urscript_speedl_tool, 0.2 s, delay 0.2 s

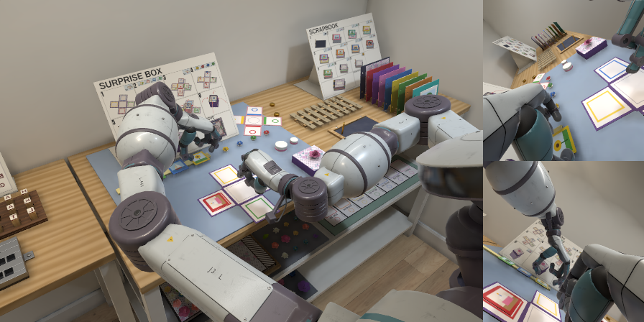R 4 660 799, -42 70 58, -42 -72 56, 0, tips 30 54 100, 26 60 154, 8 54 93. L -130 688 934, 0 100 0, -80 0 -60, 35, tips 23 -20 140, 23 -97 142, 8 -54 93. Base. Camera 1548, 0 61 79, 100 0 0

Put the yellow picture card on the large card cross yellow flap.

speedl(in_tool([0.000, 0.000, 0.000, 0.00, 0.00, 0.00]), a=5) # right
rq_move(255) # right
set_thumb([0.000, 0.000, 0.000]) # right
set_index([0.000, 0.000, 0.000]) # right
set_middle([0.000, 0.000, 0.000]) # right
speedl(in_tool([0.000, -0.001, 0.043, 0.00, 0.00, 0.00]), a=5) # left
rq_move(180) # left
set_thumb([0.000, 0.000, 0.000]) # left
set_index([0.000, 0.000, 0.000]) # left
set_middle([0.000, 0.000, 0.000]) # left
set_base([0.000, 0.000, 0.00])
